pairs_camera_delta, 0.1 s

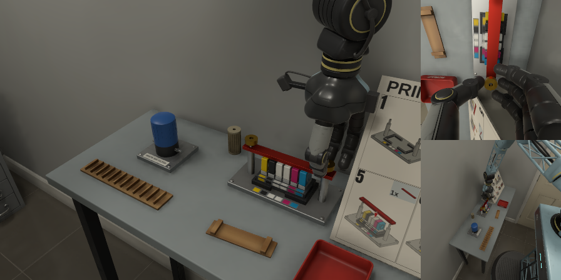R 214 35 679, 5 82 57, 58 -49 65, 25, tips 0 -24 176, 30 14 176, 0 24 179, -30 13 176. Camera 536, -6 -83 -56

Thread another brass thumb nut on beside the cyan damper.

position x=-9 y=-11 z=+16 rotation rx=-0.1 ry=+0.1 rz=+0.0 grip=+2 thumb thumb_x=+0 thumb_y=-1 thumb_z=-1 index index_x=+0 index_y=+4 index_z=+0 middle middle_x=+0 middle_y=+3 middle_z=+0 ring ring_x=+0 ring_y=+3 ring_z=+0
